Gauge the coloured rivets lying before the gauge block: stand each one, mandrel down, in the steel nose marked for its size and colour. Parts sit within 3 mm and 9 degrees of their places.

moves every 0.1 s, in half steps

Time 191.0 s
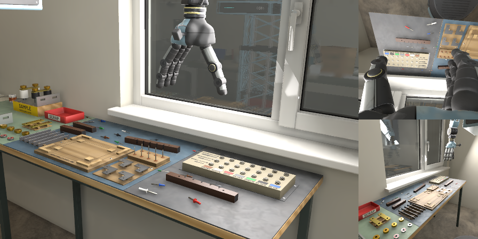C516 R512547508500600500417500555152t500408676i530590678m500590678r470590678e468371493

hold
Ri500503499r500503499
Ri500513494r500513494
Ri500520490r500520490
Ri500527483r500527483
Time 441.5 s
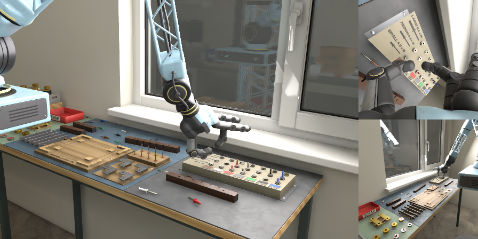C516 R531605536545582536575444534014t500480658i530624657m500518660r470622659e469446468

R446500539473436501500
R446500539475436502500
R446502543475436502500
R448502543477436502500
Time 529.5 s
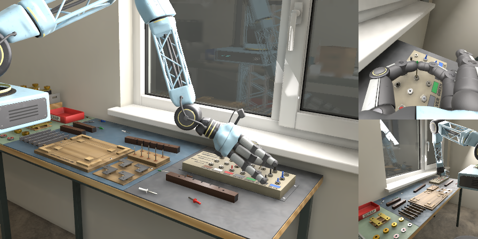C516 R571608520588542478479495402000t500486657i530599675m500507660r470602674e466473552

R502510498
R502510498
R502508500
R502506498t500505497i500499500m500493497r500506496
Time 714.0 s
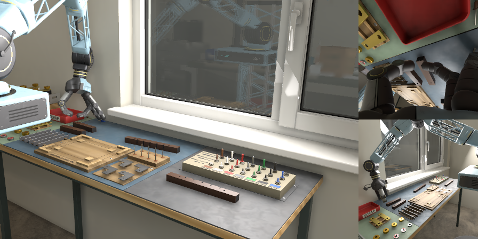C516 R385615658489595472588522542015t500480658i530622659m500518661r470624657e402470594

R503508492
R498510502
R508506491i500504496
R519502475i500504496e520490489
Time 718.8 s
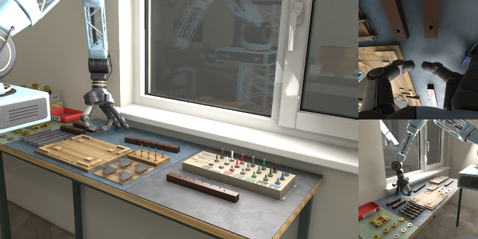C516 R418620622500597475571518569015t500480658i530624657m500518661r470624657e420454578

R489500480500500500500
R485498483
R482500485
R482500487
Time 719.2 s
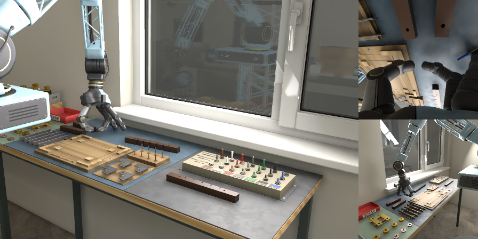C516 R416620618500597475571517569015t500480658i530624657m500518661r470624657e418452577

R482500489
R479500490
R479500492
R479500494
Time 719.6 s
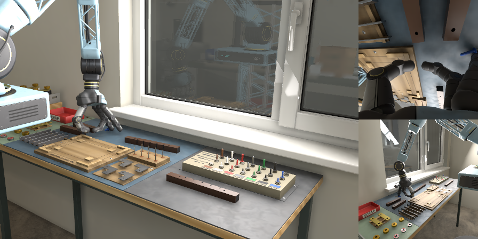C516 R412620616500597475571517569015t500480658i530624657m500518661r470624657e416451577

R478500496
R480498498
R482500501
R486500501
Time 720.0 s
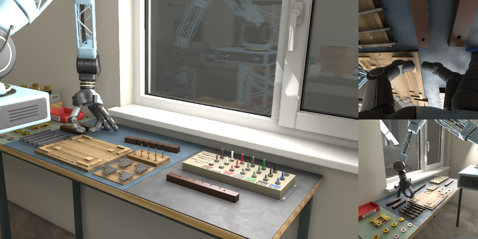C516 R408620616500597475571517569015t500480658i530624657m500518661r470624657e414451578

R489500502
R494500501
R496498499
R496492497
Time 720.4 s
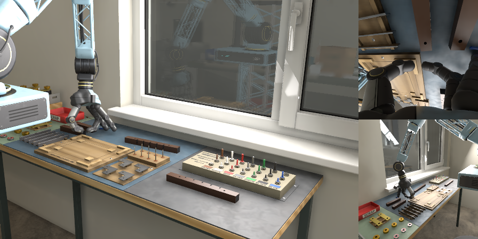C516 R406620616500597475570518569015t500480658i530624657m500518661r470624657e413451578

R495482495
R487470492
R480464488
R483474493
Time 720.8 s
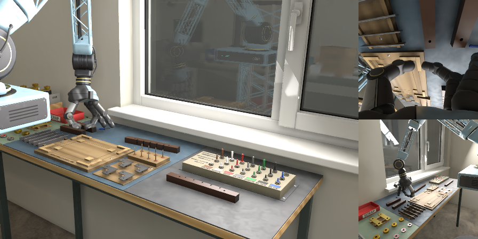C516 R403614614500597475570517569015t500480658i530624657m500518661r470624657e411446575

hold
hold
R502500500
hold
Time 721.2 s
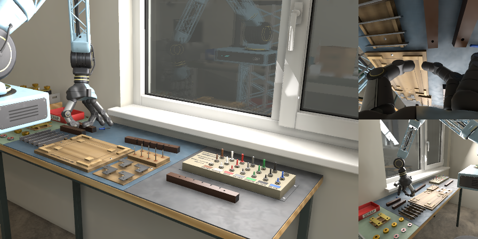C516 R403613614500597475570518569015t500480658i530624657m500518661r470624657e410446575

hold
R502494502501490504500
R501490504503478509500
R505488507506464513500
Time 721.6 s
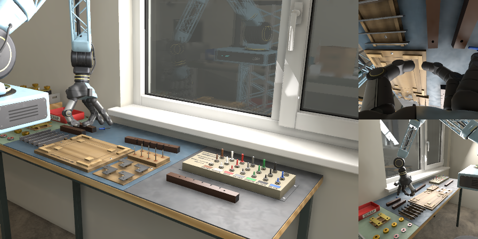C516 R403612614499597476565519574015t500480658i530624657m500518661r470624657e412445573

R508490514507456516500e551504479
R511490520509448520500
R514494523509442520500
R516496525511438520500
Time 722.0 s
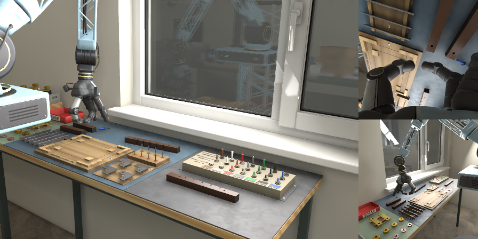C516 R405610618495598480533520592015t500480658i530624657m500518661r470624657e423446569

R515498529513438519500
R519500532515440519500
R518502534515440517500
R518504534516440515500
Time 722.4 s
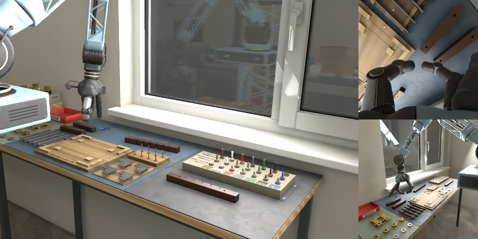C516 R408610624490599486488512599015t500480658i530624657m500518661r470624657e436451565

R520504538518438513500e564538481
R521508540518438511500
R524512545519442509500
R525516551517454507500
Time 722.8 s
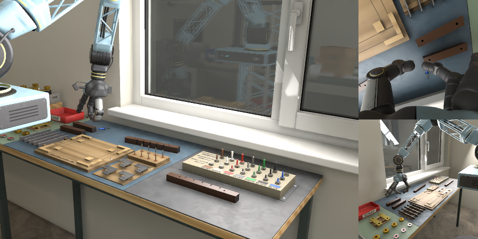C516 R412611632487599492451500587015t500480658i530624657m500518661r470624657e447459563

R527522556513468504500
R524528547510486502500
R518530536
R509518518
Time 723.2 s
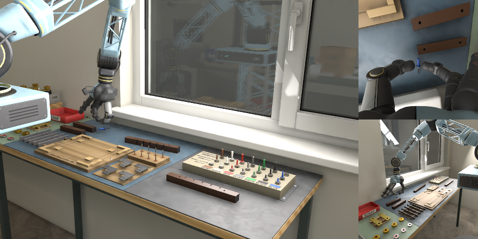C516 R417617643485599498436492576015t500480658i530624657m500518661r470624657e452468565

hold
R500500500
hold
hold
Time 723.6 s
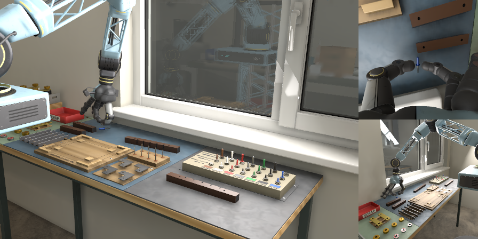C516 R417618643485599498436492576015t500480658i530624657m500518661r470624657e452469565

R498522500500504500500
R496542499500508500500
R496544501
R498526502
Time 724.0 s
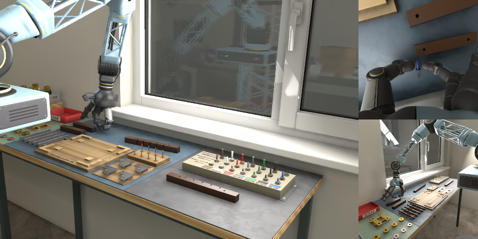C516 R417624644485599498439492579015t500480658i530624657m500518661r470624657e452472568

R500514498
R500512500e508512499
Re508510499
hold
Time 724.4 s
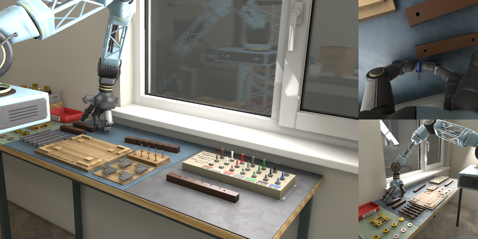C516 R417626643485599498439492579014t500481657i530624657m500518661r470624657e453474569

hold
hold
R500504500t500500501m500498499
Rt500504501m500494499
hold
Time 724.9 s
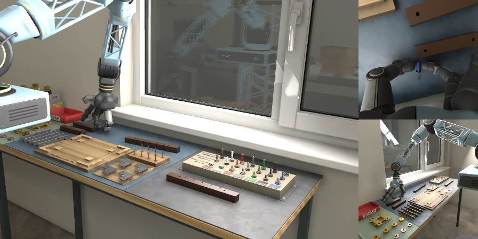C516 R417626643486599498439492579013t500481657i530624657m500517660r470624657e452474569

Rm500495500
Rt500503501m500495500
Rt500503501m500495500
Rt500498501m500499500
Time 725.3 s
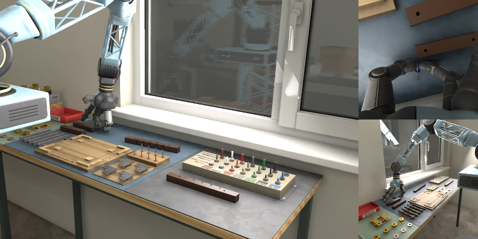C516 R417626643485599499439492579001t500485657i530624657m500510660r470624657e453474569

Rt500499500i500498501m500498498r500498501
Rt500500499i500493506m500497497r500494505
Ri500493506r500493506
Rt500502500i500494505m500497499r500493505
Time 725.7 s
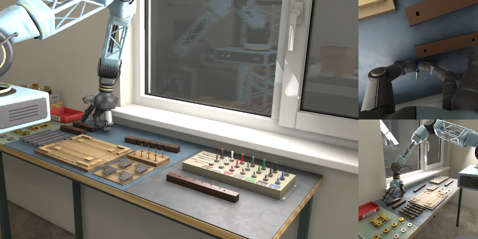C516 R417626643485599499439492579000t500485656i530619662m500508658r470620661e453474569

R500500500i500492506m500497499r500492506
R500494500t500503500i500492506m500496499r500492506
R500488500i500492505m500495498r500492505
R500478500t500504498i500492505m500494497r500492505
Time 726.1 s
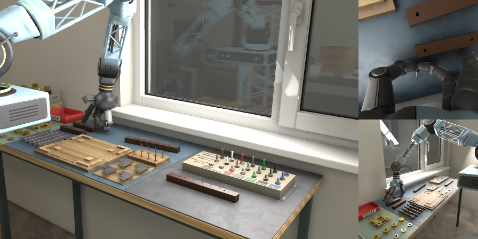C516 R417625643485599499439492579000t500485657i530611668m500508659r470612667e453473568

R500472500t500505498i500492505m500494497r500492505
R500480500i500492505r500492505
R500492500i500493504r500492504
Rm500493497r500494503
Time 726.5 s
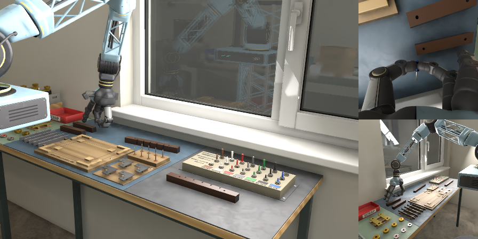C516 R417621643485599499439492579000t500486657i530601674m500508659r470602673e452471567

Rr500495502
Rt500504498i500498501m500494497
R499490494t500502499i500500499m500497499r500501500
R501470482501498496500i500503498r500506497
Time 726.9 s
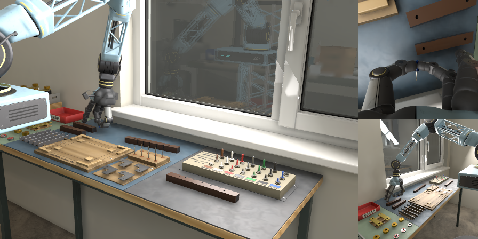C516 R417621643485599499439492579000t500486658i530598675m500508660r470596676e452470567

R515450464499496494500i500506496r500508496
R532438445499498492500t500503499i500507496r500507496
R557440429497508495500m500496498
R580442419494522499500
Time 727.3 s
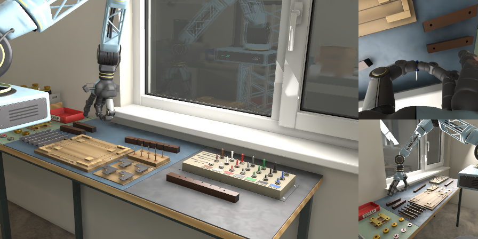C516 R423610633490599499439495579000t500486658i530604671m500508660r470604671e451457557

R592450415491534506500t500503498e542458402
R601456414492542511500t500504498i500498501m500495497r500498501e552472393
R605462415493548515500i500495503m500494497r500495503e543474398
R604466419495550517500t500505497i500493504m500493496r500493504e531474404
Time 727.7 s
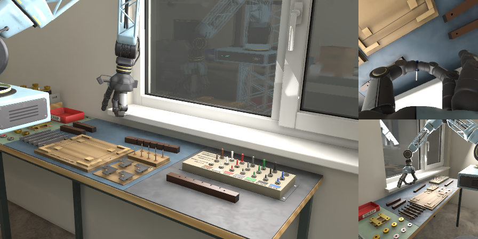C516 R442600616483599498463496593000t500486658i530603672m500508660r470603672e459450537

R604472421496552520500i500493504m500492496r500493503e526476409
R608476418498556520500r500495502e512472419
R610476416502558521500t500506497i500496502e500468431
R610478418504560521500t500504498m500494497r500498501e496472440
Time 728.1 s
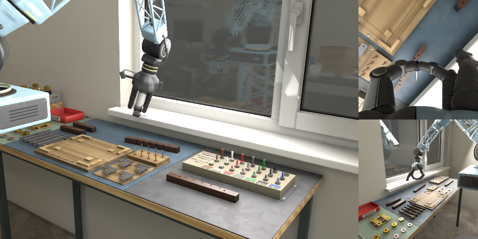C516 R464595600470595507501493600000t500486658i530597676m500508660r470596675e462444520

R610480418506560521500t500503498i500502499m500496498r500502499e499478447
R610484420510558522500i500506497r500506498e505490448
R607484424513556521500i500508496r500508496e521502429
R605488425513556521500m500495497r500506497e535516409
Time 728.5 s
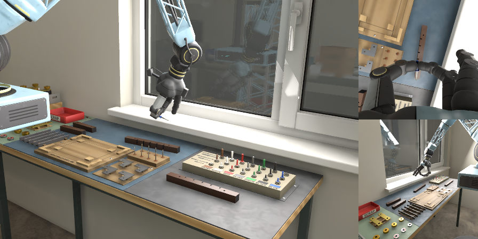C516 R486591584463589527542490590000t500486658i530601673m500508660r470601673e463441508

R605490423515556519500i500504498e539524395
R605490423519556520500t500504498i500501499r500501500
R609490422521556518500i500498501m500494496r500497501
R611494422521556518500t500505497i500495502m500493496r500495502
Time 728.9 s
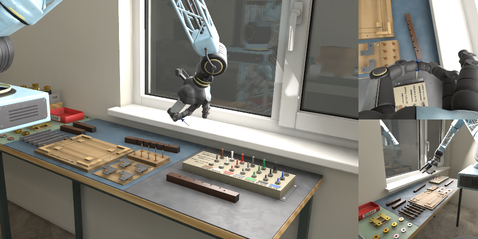C516 R507588569467580551574489566000t500486658i530603672m500508660r470603672e471447486

R613496423523556516500i500494503r500495502
R611498424526556515500i500494503m500492495r500495502
R611500422526554513500r500496502
R611502426527552511500i500497501r500497502
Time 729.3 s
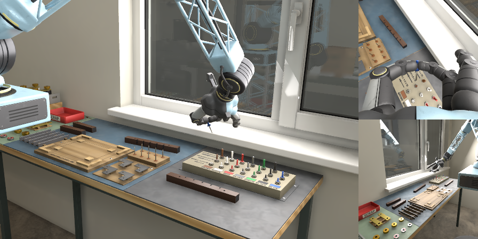C516 R531587554483566573595490531000t500486658i530597675m500508660r470597675e476456464

R612504429527550509500t500506496i500498501r500498501
R614506431527550507500
R614510431526548505500
R613514437526548505500
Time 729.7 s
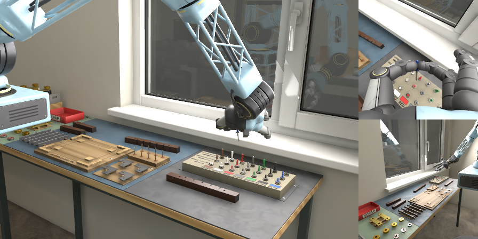C516 R555588540506552585600494496000t500486658i530595676m500508660r470595676e478469446

R614520439526546503500
R618528444526544501500
R615534449522542500500
R602542463517532497500
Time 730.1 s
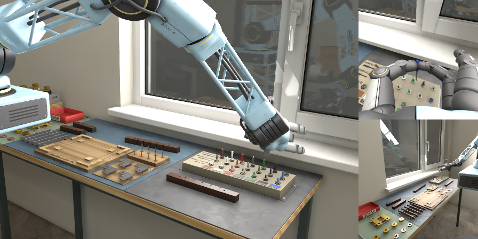C516 R579593527531537587594499467000t500486658i530595676m500508660r470595676e480488432

R583548480513522496500
R558550496507512497500
R533540508503508496500
R512522512
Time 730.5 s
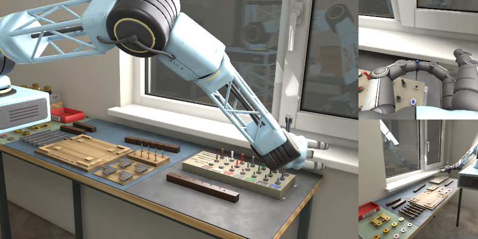C516 R592602524541532586590500457000t500486658i530595676m500508660r470595676e484503431

hold
R501500504500500500500t500504497m500494497
Rt500503498i500504498m500496498r500504498
Ri500507496r500507497
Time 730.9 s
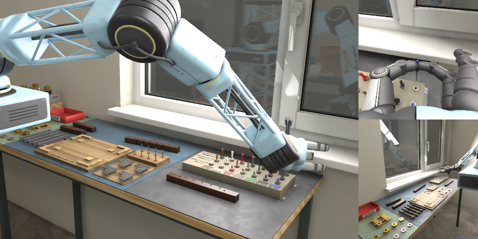C516 R593603525541531585590500456000t500486658i530596676m500508660r470596675e485505431

Ri500509496r500509496
Ri500507496r500507497
R496502497
R491508484498500500500i500503498r500503498
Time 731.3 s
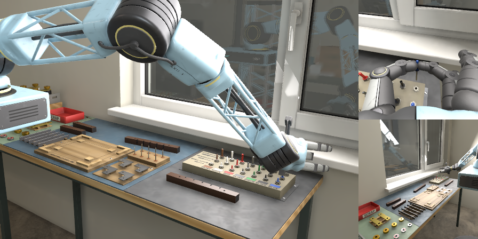C516 R592603525541531585590500456000t500486658i530604671m500508660r470605671e485505431

R485514473498500502500
R489514480
R497512495
R501510504
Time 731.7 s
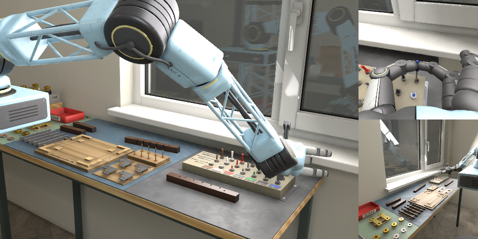C516 R591606522541533585590500456000t500486658i530606670m500508660r470607670e484505429

R501508504
R502508502
R502508502
R500506500
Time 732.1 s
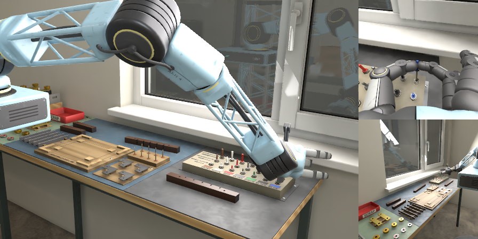C516 R591608522541533585590500456000t500486658i530606670m500508660r470607670e484507429

R497502495
R494500491
R491498484
R491496482e493488493
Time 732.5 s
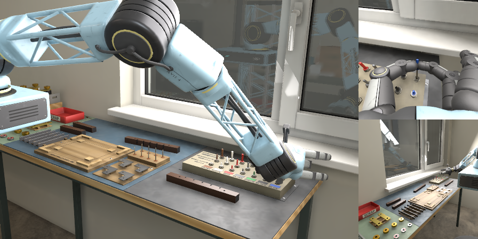C516 R590608521541533585590500456000t500486658i530606670m500508661r470607670e484507428

R491496482
hold
hold
hold
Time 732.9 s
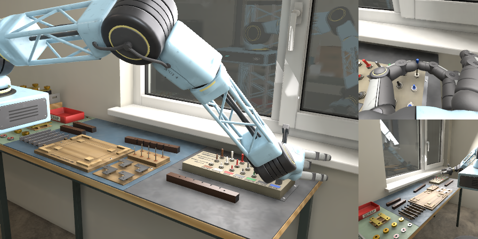C516 R589607518541533585590500456000t500486658i530606670m500508661r470607670e483505427

R497500495
R494500489
R494506489
R497512495
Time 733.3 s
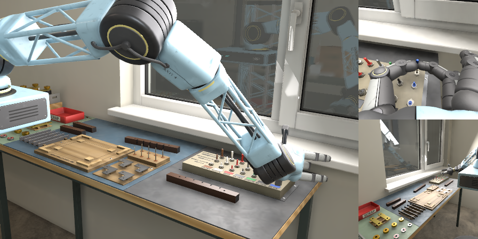C516 R588608517541533585590500456000t500486658i530606670m500508661r470607670e482505426

R500516502
R500514502
hold
hold
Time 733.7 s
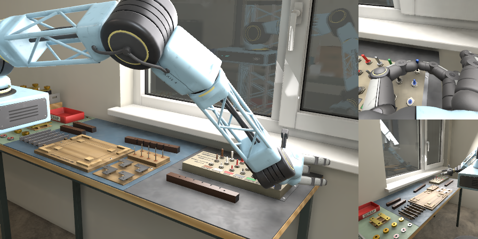C516 R588610517541533585590500456000t500486658i530606670m500508661r470607670e483507426

hold
R500500500t500502499m500497498
R500502500t500501499m500499499
Rt500499500m500501500
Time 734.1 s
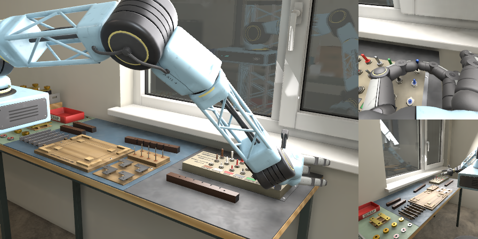C516 R588611517541533585590500456000t500486658i530606670m500508660r470607670e483507426

hold
Rt500498500i500501499m500502500r500501499
R500498500t500496500i500507496m500506500r500507496
R500490500t500494500i500511493m500508500r500511493
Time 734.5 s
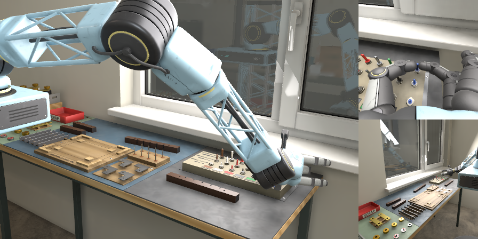C516 R588611517541533585590500456005t500483658i530611667m500512660r470611667e483508426

R498480498t500494500i500512492m500507500r500512491
R497468495t500497500i500510492r500509493
R495462493r500507494
R497472495t500501500i500503497
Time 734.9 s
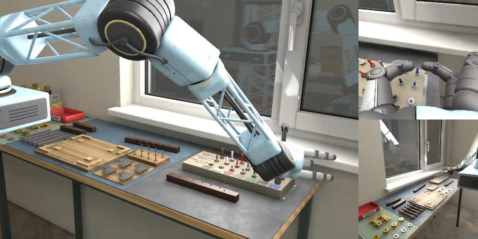C516 R588604516541533585590500456015t500479658i530620661m500517660r470623659e482503426

Ri500505496r500502498
hold
Rr500501499
hold
Ri500495504
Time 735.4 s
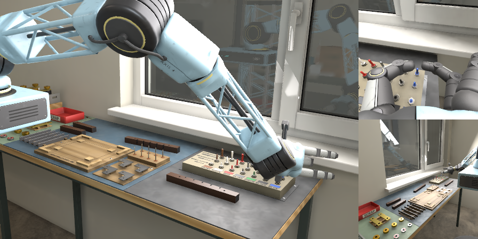C516 R588604516541533585590500456014t500480658i530625657m500517660r470624657e481502425

Ri500495504
Ri500495504
Ri500495504
Ri500495504
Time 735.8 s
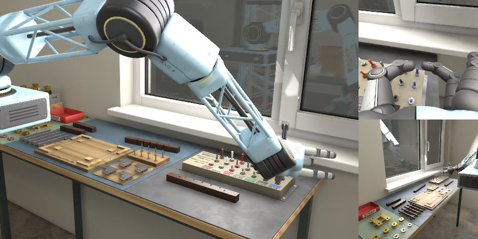C516 R588604516541533585590500456014t500480658i530619662m500517660r470624657e481502425

Ri500495504
Ri500495504
Ri500495504
Ri500495504
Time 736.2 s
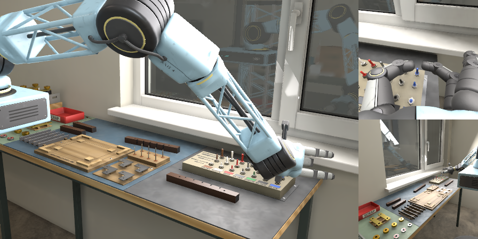C516 R588604516541533585590500456014t500480658i530613667m500517660r470624657e481502425

Ri500495504
Ri500495504
Ri500495504
Ri500495503
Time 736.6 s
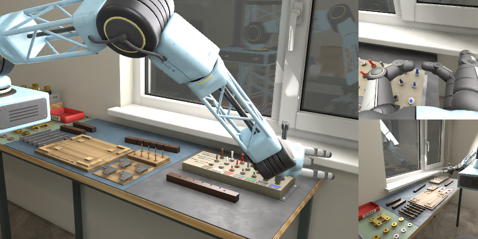C516 R588604516541533585590500456014t500480658i530607671m500517660r470624657e481502425

R496498497498498500500i500494503
R482490489494492499500i500495503
R461482481489484496500i500495503
R435474486480472496500i500494503
